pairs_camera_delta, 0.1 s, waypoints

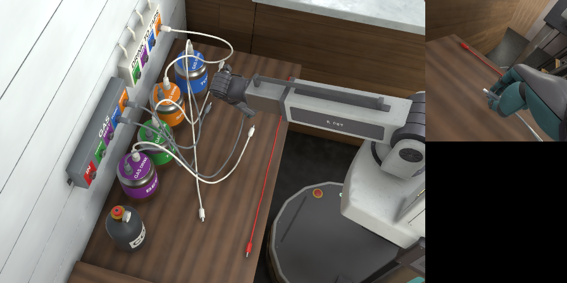R 119 -122 1572, -11 26 96, 99 15 7, 12, tips 15 33 121, 24 61 123, 6 60 123, -8 29 69, -16 30 59. Base. Camera 2155, 0 -49 -87

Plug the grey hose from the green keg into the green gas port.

position x=-15 y=-4 z=-95 rotation rx=+0.4 ry=-11.7 rz=-9.3 grip=-12 thumb thumb_x=+2 thumb_y=+20 thumb_z=-8 index index_x=-2 index_y=-8 index_z=-3 middle middle_x=-1 middle_y=-11 middle_z=-6 ring ring_x=+0 ring_y=-1 ring_z=-3 little little_x=+0 little_y=+0 little_z=-1 | base forward=+0 left=+0 turn_left=+0.0
